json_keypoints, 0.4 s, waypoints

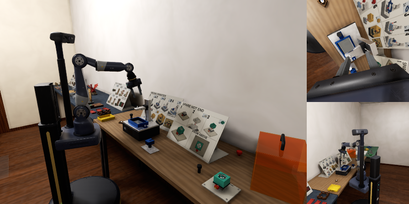R 481 -16 317, 27 -1 -96, 94 23 26, 48. Base. Camera 197 -1392 649, 28 92 -27, 96 -29 -1
{"arm": {"points": [448.1, -14.5, 432.9, 448.8, -23.7, 308.5, 512.9, -8.1, 326.4]}, "base": [0.0, 0.0, 0.000]}

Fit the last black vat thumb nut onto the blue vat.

{"arm": {"points": [448.3, -15.0, 432.8, 448.9, -23.9, 308.4, 513.0, -8.4, 326.3]}, "base": [24.5, -87.7, 0.002]}
